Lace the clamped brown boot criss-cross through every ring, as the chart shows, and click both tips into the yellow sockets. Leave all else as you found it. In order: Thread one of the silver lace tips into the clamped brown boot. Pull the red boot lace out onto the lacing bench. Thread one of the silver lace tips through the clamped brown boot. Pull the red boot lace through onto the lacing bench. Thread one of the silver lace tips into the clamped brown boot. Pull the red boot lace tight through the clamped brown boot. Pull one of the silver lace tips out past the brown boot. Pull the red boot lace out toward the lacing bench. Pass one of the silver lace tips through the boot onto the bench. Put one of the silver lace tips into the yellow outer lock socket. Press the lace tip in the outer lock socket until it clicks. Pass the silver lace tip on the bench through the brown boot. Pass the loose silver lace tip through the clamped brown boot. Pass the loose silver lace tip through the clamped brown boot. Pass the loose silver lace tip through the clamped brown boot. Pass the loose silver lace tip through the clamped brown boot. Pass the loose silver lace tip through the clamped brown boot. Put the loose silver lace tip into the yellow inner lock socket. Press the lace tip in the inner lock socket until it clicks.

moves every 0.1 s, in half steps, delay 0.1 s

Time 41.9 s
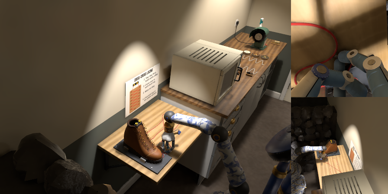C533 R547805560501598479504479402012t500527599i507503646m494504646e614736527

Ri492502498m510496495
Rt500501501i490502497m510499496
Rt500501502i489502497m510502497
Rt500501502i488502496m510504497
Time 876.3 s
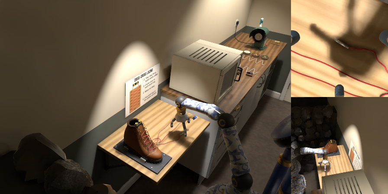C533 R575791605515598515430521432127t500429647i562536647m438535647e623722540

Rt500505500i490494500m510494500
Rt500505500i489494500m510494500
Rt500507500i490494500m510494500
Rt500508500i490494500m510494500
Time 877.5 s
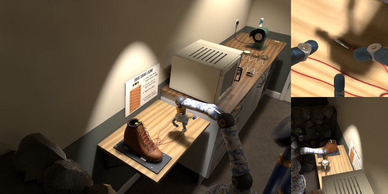C533 R575791605515598515430521432053t500457645i526515633m473515634e623722540

Rt500511492i496498500m509495500
Rt500509496i495498500m505497500
Rt500506499i497498500m504498500
Rt500505500
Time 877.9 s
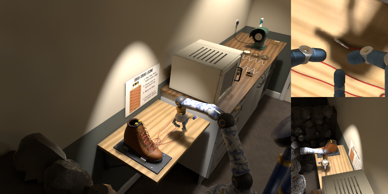C533 R575791605515598515430521432030t500471633i518510633m483510633e623722540

Rt500505500
Rt500507500
hold
Rt500501499i499500499m501499499
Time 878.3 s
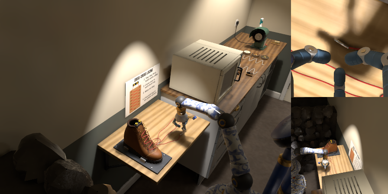C533 R575791605515598515430521432022t500478633i515508633m485509633e623722540

Rt500503498i495497497m505497497
Rt500500499i499500500m501500500
Rt500504499i496498498m503498498
Rt500501501i502501501m498501501
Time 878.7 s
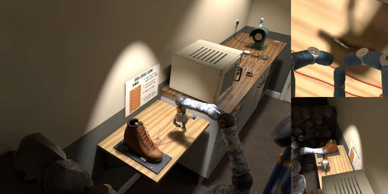C533 R575791605515598515430521432015t500483632i512507631m488507631e623722540

Ri502501501m498501501
Rt500494504
Rt500483508
Rt500481509
Rt500480507
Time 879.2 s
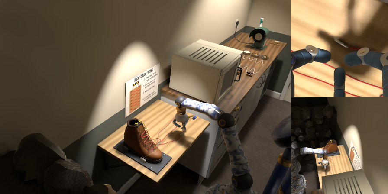C533 R575791605515598515430521432024t500473638i514508632m486508632e623722540

Rt500479505
Rt500478503
Rt500478502
Rt500477499
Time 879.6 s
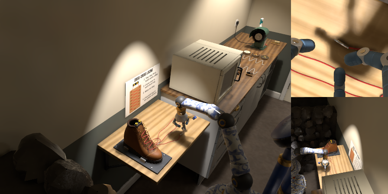C533 R575791605515598515430521432042t500447645i514508632m486508632e623722540

Rt500477497
Rt500477495
Rt500478493
Rt500478491
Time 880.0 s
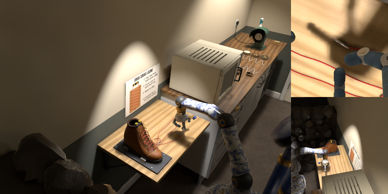C533 R575791605515598515430521432060t500419641i514508632m486508632e623722540

Rt500482492
Rt500486493
R500508500t500490495
R500520498t500492495
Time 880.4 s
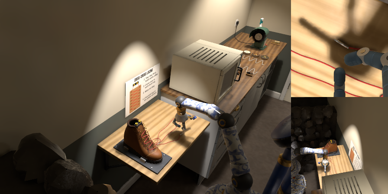C533 R574791605515598515430521432075t500397632i514508632m486508632e623722540

R500536500t500493495
R500546500499500502500t500495496
R500546500
R502536500
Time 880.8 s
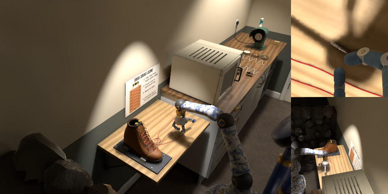C533 R574799605514598514429520432080t500389627i514508632m486508632e623723541

R501522498
hold
R500500500
hold
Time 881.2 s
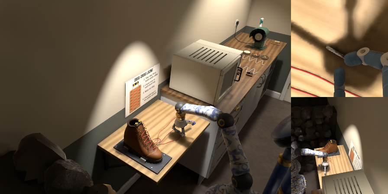C533 R575803605514598514429520432081t500389626i514508632m486508632e623723541

hold
R500506500500498500500
R502516501501496498500
R502524501
R502522501
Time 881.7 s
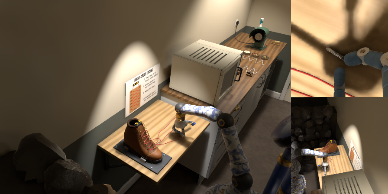C533 R575805605515598515431521431081t500389626i514508632m486508632e623724542

R500514500
R500506500
hold
hold
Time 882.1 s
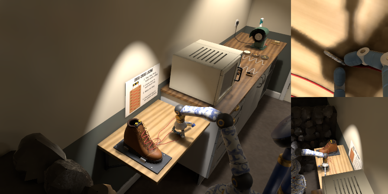C533 R575807605515598515431521431081t500389626i514508632m486508632e622724542

hold
R500500500
R500502500
R500504500
hold
R500502500
R500504500
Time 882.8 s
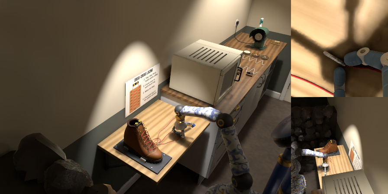C533 R575808605515598515431521431080t500389626i514508632m486508632e622725542

hold
R500500500
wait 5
R502500500t500523516i497499500m502499500
R504502499t500534520i496498500m504498500
hold
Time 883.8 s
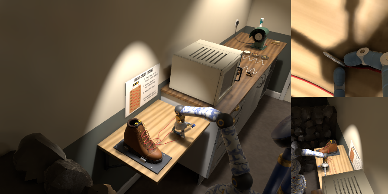C533 R575808605515598515431521431073t500398634i513508632m486508632e622725542

Rt500518507i496498500m504498500
Rt500509502i496498500m504498500
Rt500508501i496498501m504498501
Ri496498501m504498501
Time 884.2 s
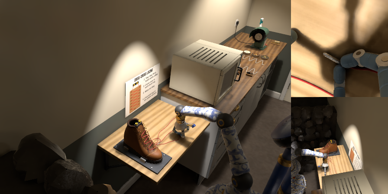C533 R575808605515598515431521431048t500425646i509505632m491505632e623724542

Ri501500500m499501500
Rt500501500i501501499
Rt500499500
Rt500498500
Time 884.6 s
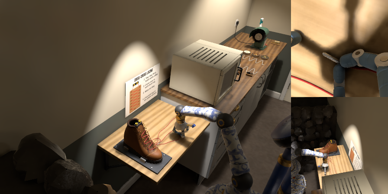C533 R575808605515598515431521431045t500429647i509505632m491505632e623724542

R500502500500498500500t500496500
Rt500498501i497499498m503499498
Rt500506503i493496496m507496496
Rt500514503i489494492m511494492
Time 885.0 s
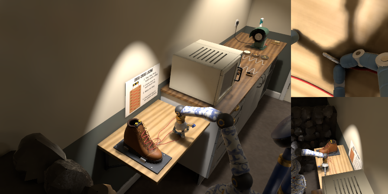C533 R575808605515598515431521430047t500426647i509505632m491505631e623724542

Rt500514503i488494492m512494492
Rm511496492
Rt500508501
hold
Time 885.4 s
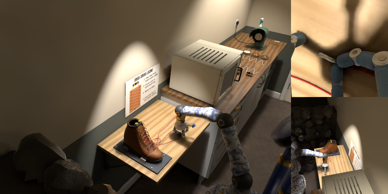C533 R576808605515598516431522431039t500435650i508500631m491500631e623724542

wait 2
Rt500496500
Rt500486495i493499496m507499496
R500502500
Rt500486495
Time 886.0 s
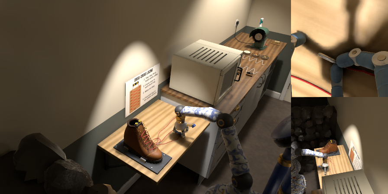C533 R575808605515598516431522431041t500432649i508499631m491500631e623724542

Rt500487494
Rt500486493
Rt500487493i494500497
Rt500489494
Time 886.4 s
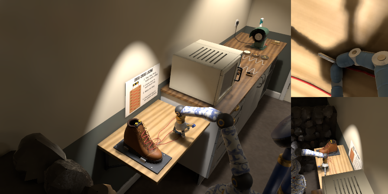C533 R575809605515598515431521430053t500414641i508499631m491500631e623724542

Rt500492496
hold
hold
hold
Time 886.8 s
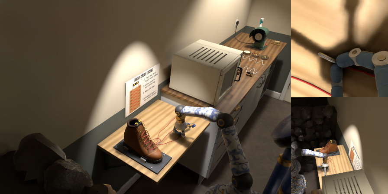C533 R575808605515598515431521430061t500402635i508499631m491500631e623724542

R500494500
R500488500
R500482500
R500476500
R500466500
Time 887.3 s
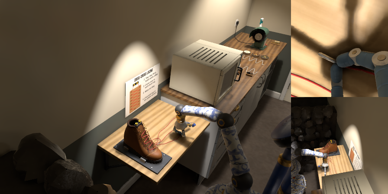C533 R575806605515598515431521430061t500402635i508499631m491500631e623724542

R500458498
R500462500
R500472500
R500486500
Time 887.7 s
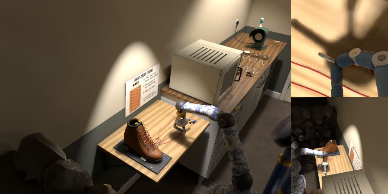C533 R575799605515598515431521430061t500402635i508499631m491500631e624722540

hold
hold
hold
hold
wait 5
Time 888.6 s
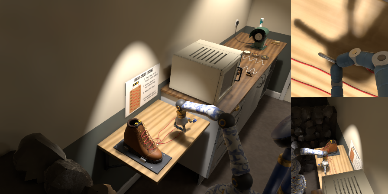C533 R575797605515598515431521430061t500402635i508499631m491500631e623722540

R498496499501508504500
R492490494502518508500
R483480488503534514500
R474470484507550521500
